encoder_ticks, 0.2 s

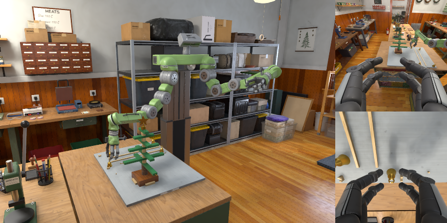R joints 71 28 21 50 34 -111 -36, 255 -741 80, 0 -14 -99, 100 1 0, 35, tips 18 -25 147, 18 25 147, -18 26 147, -18 -25 146. L joints 14 44 57 18 132 -145 82, 632 98 517, 2 -92 -39, -100 -3 0, 38, tips 18 27 147, 18 -27 147, -18 -27 147, -18 27 147. Torso joints 825. Base. Camera 1635 -1133 749, -83 49 -25, 51 86 0
2859,2366,2285,2618,2434,781,1637,35,18,-25,147,18,25,147,-18,26,147,-18,-25,146,2204,2549,2697,2257,3552,401,2977,38,18,27,147,18,-27,147,-18,-27,147,-18,27,147,825,0,0,2048

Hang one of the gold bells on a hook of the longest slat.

2859,2364,2286,2619,2435,780,1638,35,18,-25,147,18,25,147,-18,25,147,-18,-25,146,2204,2549,2697,2257,3552,401,2977,38,18,26,147,18,-27,147,-18,-27,147,-18,26,147,825,0,0,2048
